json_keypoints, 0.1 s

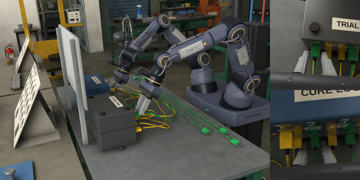R 652 -130 929, 50 0 -86, 0 -100 0, 29. L 652 257 979, 50 0 -87, 1 -100 0, 29. Camera 1033 1238 1456, -33 -88 -35, -93 37 -6
{"right": {"points": [591.4, -130.1, 1032.4, 651.7, -105.4, 928.7, 651.8, -154.3, 928.6]}, "left": {"points": [593.0, 256.8, 1083.7, 652.8, 232.9, 979.5, 652.1, 281.7, 979.4]}}

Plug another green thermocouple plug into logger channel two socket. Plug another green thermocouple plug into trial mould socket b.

{"right": {"points": [565.2, -138.1, 1072.7, 625.6, -113.6, 968.9, 625.6, -162.5, 969.0]}, "left": {"points": [576.9, 251.3, 1088.8, 638.9, 234.1, 984.7, 632.8, 282.5, 984.5]}}
